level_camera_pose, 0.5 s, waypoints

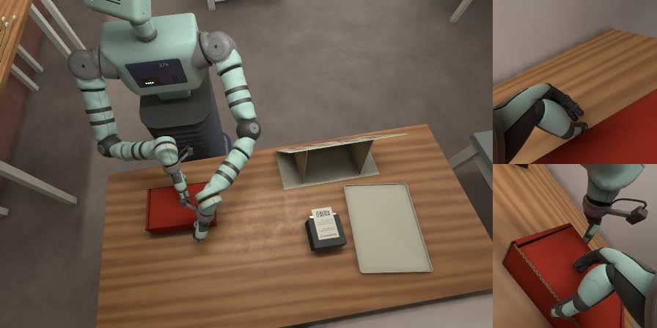R -277 959 348, 0 100 1, 25 1 -97, 69, tips 13 -3 104, 18 77 105, 3 79 104. L -233 992 189, -43 90 11, -12 -18 98, 11, tips 12 -26 105, 17 -49 106, 3 -49 105. Base. Camera 1053, -4 90 43, 100 4 0
R431740337500600501525501403069t500500500i500500500m500500500 L442748297457590511488482598011t500500500i500500500m500500500 B500500500

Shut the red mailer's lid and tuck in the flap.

R431740337499600503526503403078t500498500i500506501m501508502 L442748297457590511488482598010t501498500
